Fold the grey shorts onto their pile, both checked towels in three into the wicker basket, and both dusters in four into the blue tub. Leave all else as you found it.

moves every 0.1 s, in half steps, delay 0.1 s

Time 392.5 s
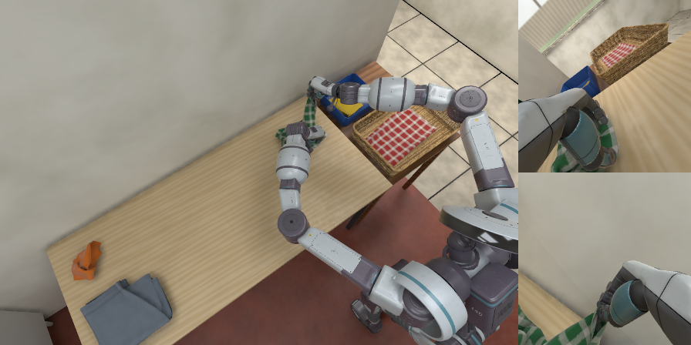C564 R548824511475593529439462570000t521548653i531563655m506559654e686762445 L550866463497600505421500438053t521478653i530406655m506406654e520807337

hold
hold
hold
L503500506
L506502513502502502500
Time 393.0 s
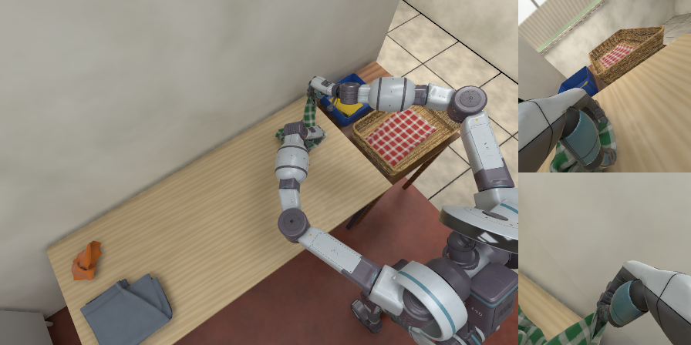C564 R548824511475593529439462570000t521548653i531563655m506559654e686762445 L549866462498600503420500440053t521479653i530406655m506406654e520807337

L509504517502504502500
L510506515502506502500
L508508511504506501500
L503510508504504501500
L503514504
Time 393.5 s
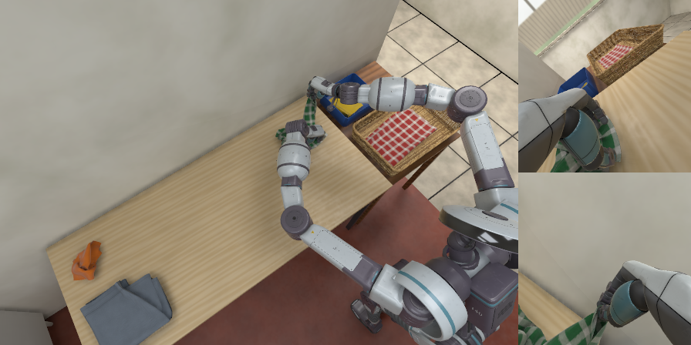C564 R548824512475593529439462570000t521548653i531563655m506559654e686762445 L551867466497600505418500443053t521479653i530406655m506406654e523808340

L502516502500502500500
L500518500
L500516500
hold
hold
